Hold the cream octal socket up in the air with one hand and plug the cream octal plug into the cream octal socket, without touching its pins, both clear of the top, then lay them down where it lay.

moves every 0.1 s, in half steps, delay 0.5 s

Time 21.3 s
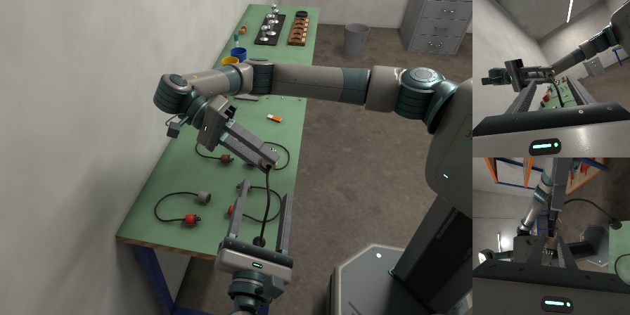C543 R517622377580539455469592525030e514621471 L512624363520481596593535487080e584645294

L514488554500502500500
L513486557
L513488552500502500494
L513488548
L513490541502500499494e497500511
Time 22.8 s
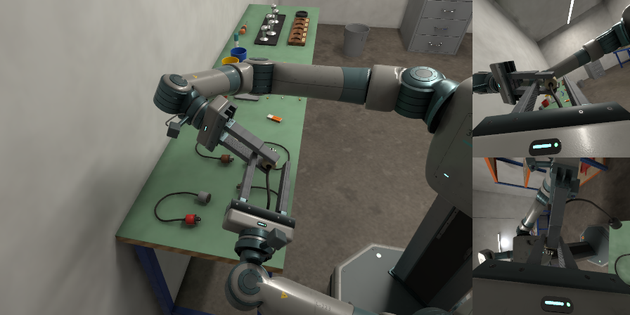C543 R517622377580539455469592525030e514621471 L515621382521479595593534487063e583648298

L504498500500500500490
L506498499
hold
hold
hold
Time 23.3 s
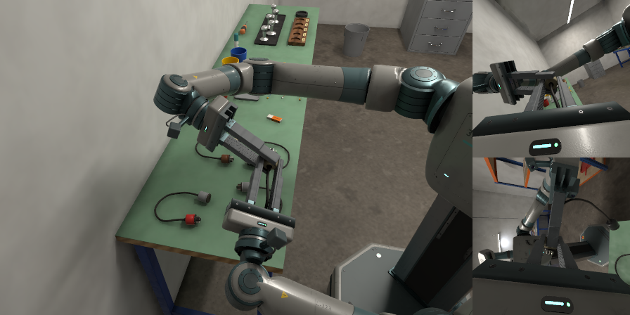C543 R517622377580539455469592525030e514621471 L515621382521480596593534487030e583648297

hold
hold
hold
hold
hold
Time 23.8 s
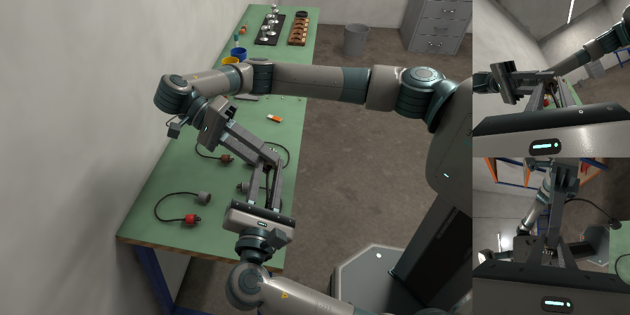C543 R517622377580539455469592525030e514621471 L515621382521480596593534487030e583648297

hold
hold
hold
hold
hold
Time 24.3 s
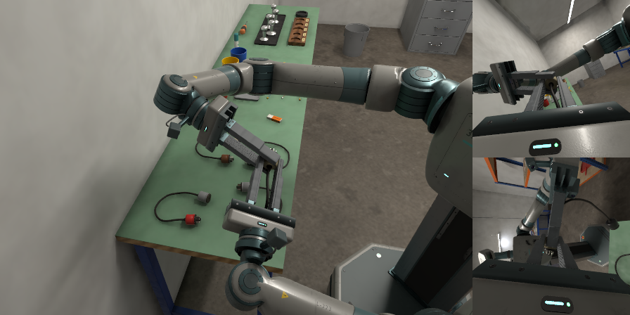C543 R517622377580539455469592525030e514621471 L515621382521480596593534487030e583648297

hold
hold
hold
hold
hold
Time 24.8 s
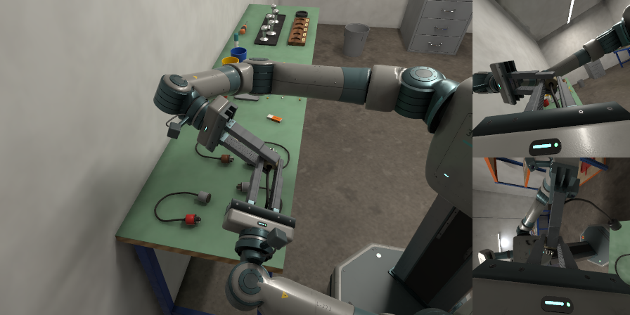C543 R517622377580539455469592525030e514621471 L515621382521480596593534487030e583648297

hold
hold
hold
hold
hold
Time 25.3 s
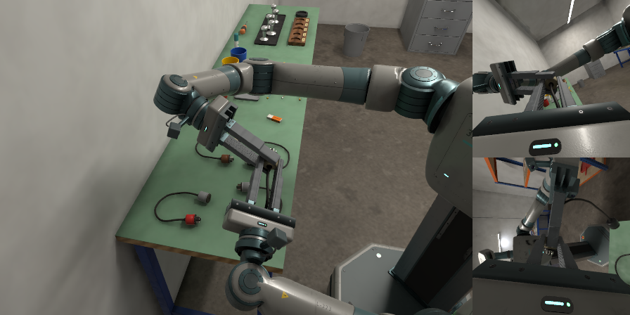C543 R517622377580539455469592525030e514621471 L515621382521480596593534487030e583648297

R500496500500500500525
hold
hold
hold
R501496502
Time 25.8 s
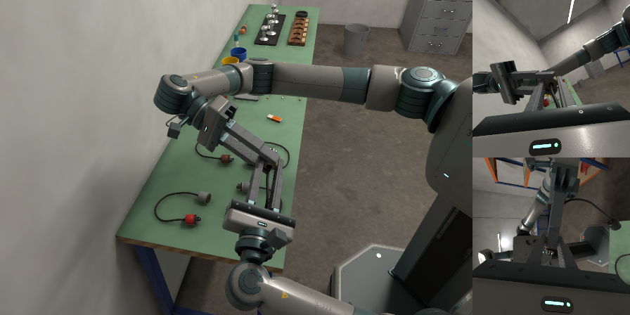C543 R517622377580539455469592525030e514621471 L515621382521480596593534487030e583648297

R489490513
R472480529
R455472547501502502500
R450472562506502503500
R459488575520508503500
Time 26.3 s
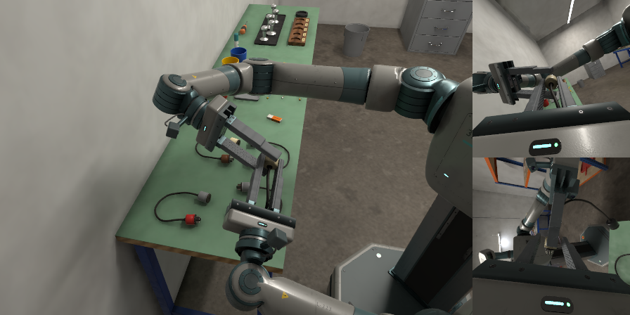C543 R516622377581539455469592525055e514621471 L516621382521480596593534487030e584648297

R475508582532512505503
R485524593540516506500e519476551 Le495496507
R490530597541518507500e521476555 L504496500
R487536601541518507500e527480558
R486538603541520507500e531472561
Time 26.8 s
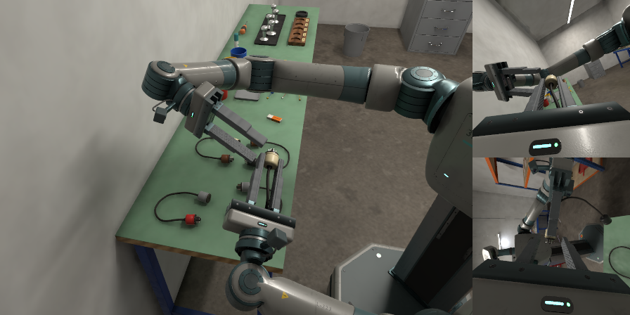C543 R507618388579541455469591529055e514618472 L516621382521480596593534487030e584648297

R485542606539522508500e536464565
R485544609539522508503e540458565
R486548611537524509500e542466564
R484552612537524509500e537474555
R484556612537526509500e539486554
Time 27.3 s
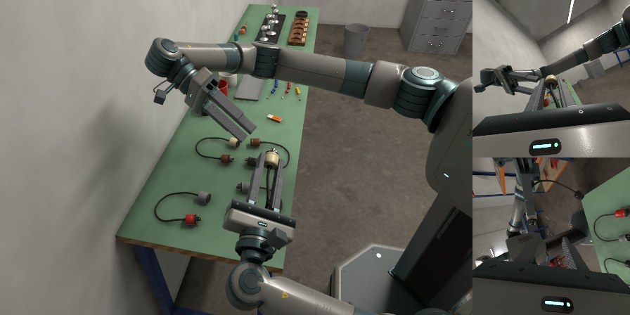C543 R504624407572556459471578555058e518614482 L516621382521480596593534487030e584648297

R484558612535526510500e540494551
R485558609535528510500
R484558607534528511500
R484562604534530511500
R483564603532530512500
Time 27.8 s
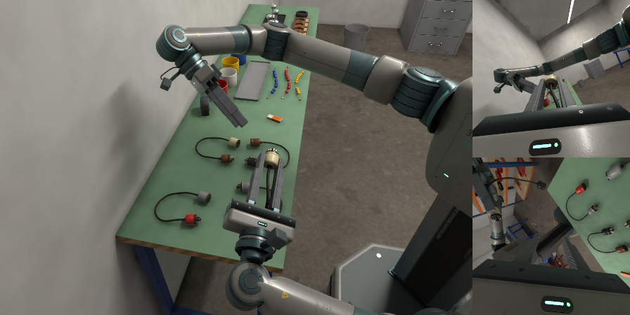C543 R500635430562570465479558579061e528607497 L516620382521480596593534487030e583648297

R484566600531530515500
R486566595529532516500
R487566589529532516500
R487568585527534515500
R488568577527534515500
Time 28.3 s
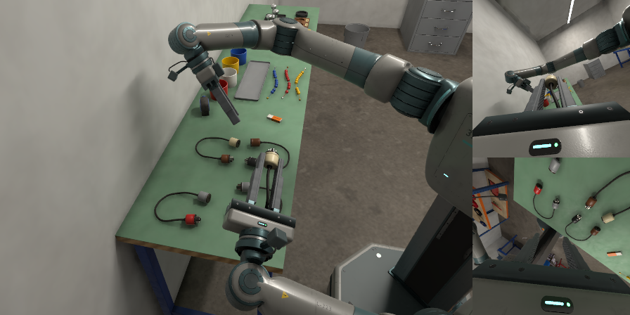C543 R496648454549582472495535594061e537608509 L516621382521480596593534487030e583648297

R489570572525534516500
R489570563523534517500
R490572556521536518500
R494574547521536518500
R496576539519532517500
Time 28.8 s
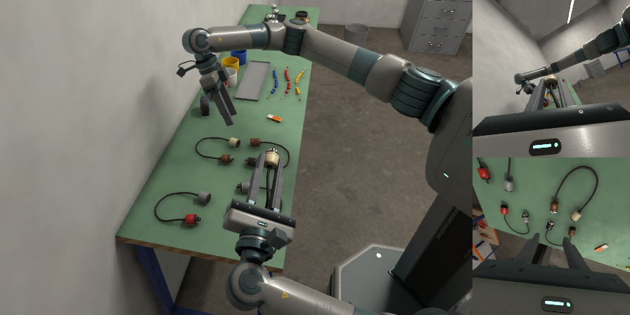C543 R492663474535592481516514598061e546613518 L516621382521480596593534487030e583648297

R498572526511520512500
R502562517
R504540507
hold
hold
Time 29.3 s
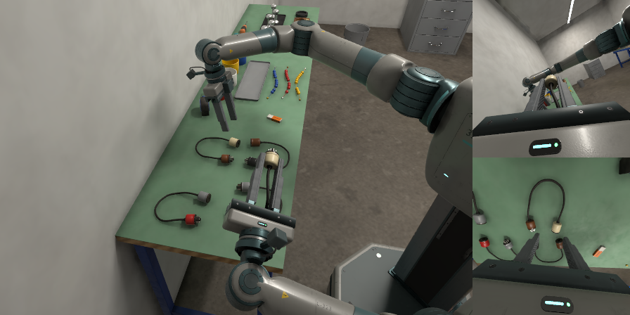C543 R490680487519598490541501591061e555617525 L516621382521480596593534487030e583648297

hold
hold
hold
hold
R504506498
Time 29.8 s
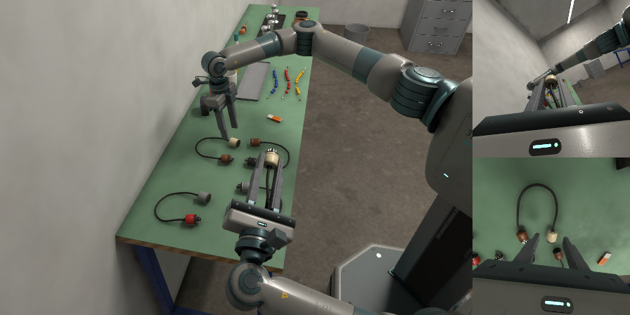C543 R489690490515599492546500589061e558618527 L515621382521480596593534487030e583648297

R506518499500502500493
R509532500
R511542499500502500496
R511546499
R510546497500500500500
R510538497
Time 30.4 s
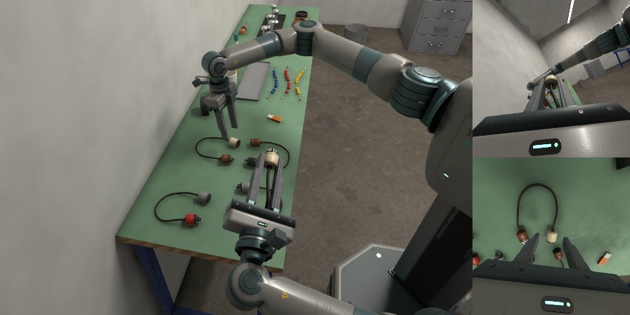C543 R489691490515599492546500589061e558618527 L516621382521480596593534487030e583648297

R508530498
R506516499
R504506498500500500497
hold
R502498499500500500460
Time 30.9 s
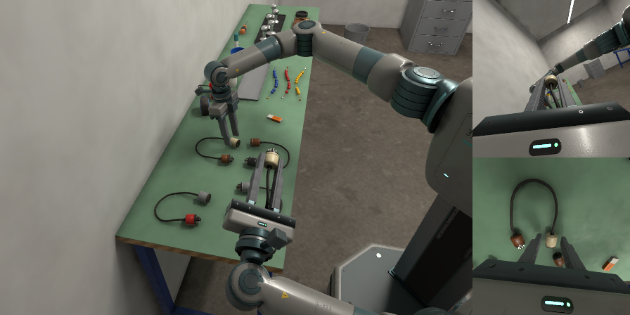C543 R491700490515599492547500588050e559618527 L516621382521480596593534487030e583648297

R503496501500500500460
R503496501500500500490
R504496500500500500490
R504496498500500500490
hold
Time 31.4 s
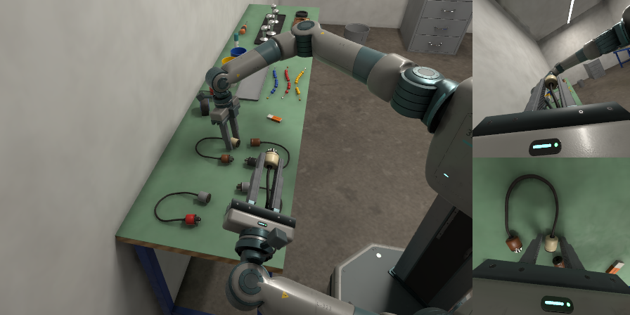C543 R492704489516598492547500588047e558618527 L516621382521480596593534487030e583648297

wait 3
R502472499 L504498503502492499500
R502442499 L504498503503484496500
R502406495 L505500504503474494500
R504384491 L506500503504470491500
R505372484496500502500 L507502505506466490500
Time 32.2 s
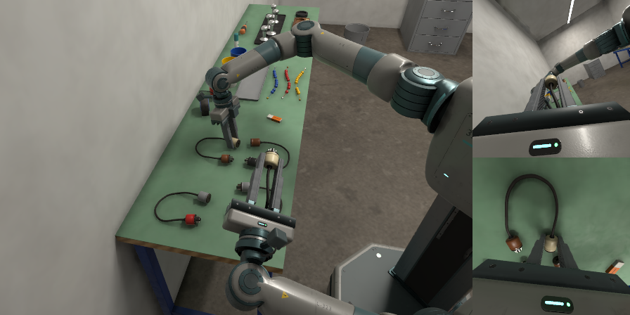C543 R492704489516598492547500588031e558618527 L516621382521480596593534487030e583648297

R504370477493498504500 L506502506505464488500
R502370467483496507500 L505502504505464488500
R504372457474494510500e503506501 L505500504506464490500e530526472
R504376445465492515500 L505502502506464490500
R503376435460492518500 L506502503506464490500
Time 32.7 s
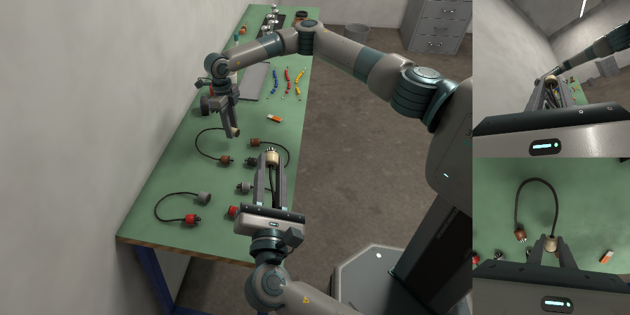C543 R492688488515598492547500588031e560618528 L516621383506477597595530501030e589655290

R502376421454492521500 L508502502508464489500
R505388417457492521500 L507500501508464489500
R505404413459492520500 L504502500508464489500
R504412409460492522500 L504502500506464490500
R503422402460494522500 L507502501506464490500
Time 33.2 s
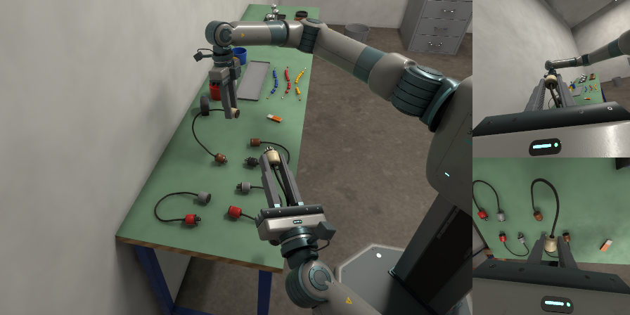C543 R492663481509597478544516588031e561617529 L516622384477475594593521528030e600664280

R506430399461494524500 L507502501506464490500
R506438394461494524500 L509502500508464489500
R506442391462494526500 L508502498508464489500
R506450387462496526500e506512503 L507502496506464490500
R507456384463496527500e505518502 L507504496506464490500
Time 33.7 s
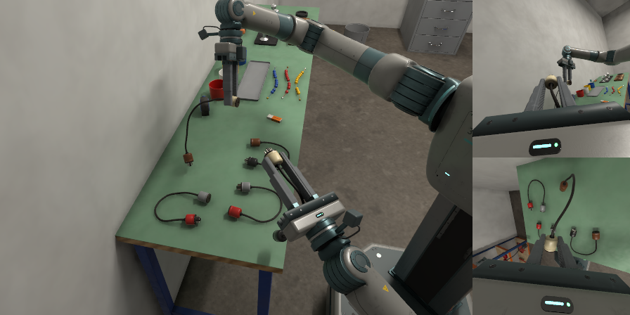C543 R492640462496586449533549581031e563618530 L516623385451473583584512554030e607665272

R507462380463498527500e503514501 L507506496506464490500
R507464380463498527500 L506504499506466490500
R508470377463500527500 L495500503507470492500
R509474376462500530500 L483496511505478493500
R510478373462500530500 L465490519
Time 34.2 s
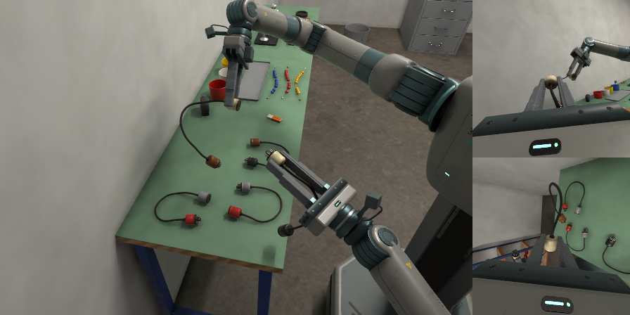C543 R492628439485567428519574565031e565620531 L518624385429474565567503574030e605652266

R509482376465502528500 L454484525
R508486395471502525500 L456484524500498500500
R507488418477502520500 L467486518
R508492452 L482492510
R506496478492500507500
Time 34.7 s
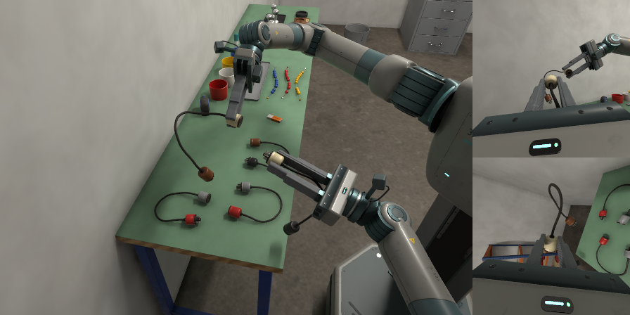C543 R493622413474541413502591542031e565621531 L516624386415476547549495587030e598649272

R505498493 L501496502
hold
hold
hold
hold
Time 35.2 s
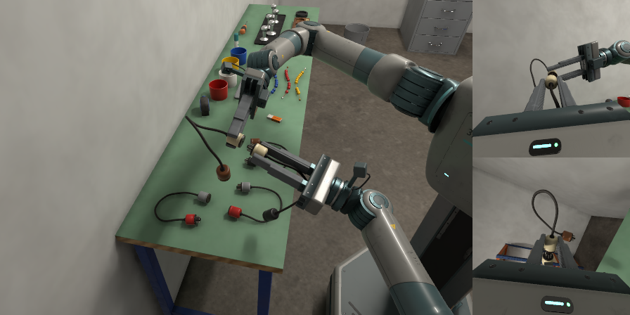C543 R494619394469521407488596526031e560618528 L508622390414477545548495588030e593647279

hold
R505498497
hold
hold
hold
